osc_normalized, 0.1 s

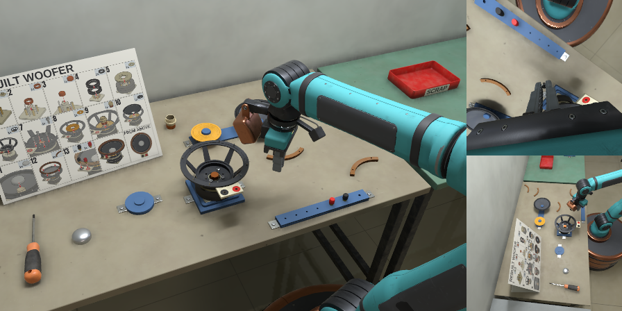R 334 128 133, 0 -1 -100, -80 60 -1, 8. Camera -450 467 901, 72 -21 -66, -25 -97 3

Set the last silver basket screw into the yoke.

[0.080, 0.145, 0.049, 0.000, 0.000, 0.000, 1.00]
